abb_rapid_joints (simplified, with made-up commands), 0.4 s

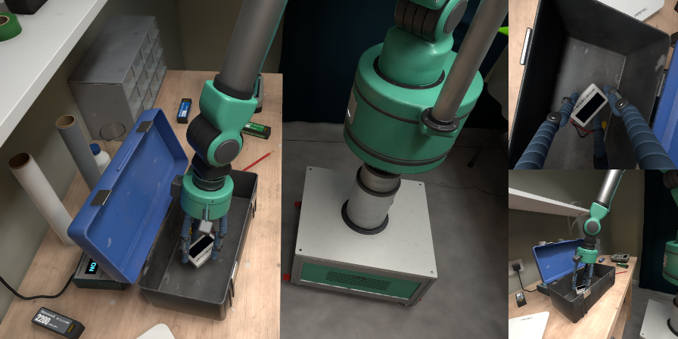R joints -52 41 0 111 7 13 78, 492 595 52, 15 23 -96, 52 81 27, 60. Torso joints 163. Camera 285 994 798, 13 -66 -74, -98 -19 0
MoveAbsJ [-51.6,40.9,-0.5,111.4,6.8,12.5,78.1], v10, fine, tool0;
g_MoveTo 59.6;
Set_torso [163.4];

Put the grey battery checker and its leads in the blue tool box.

MoveAbsJ [-51.6,42.7,0.5,110.5,8.1,10.5,76.8], v80, fine, tool0;
g_MoveTo 51.4;
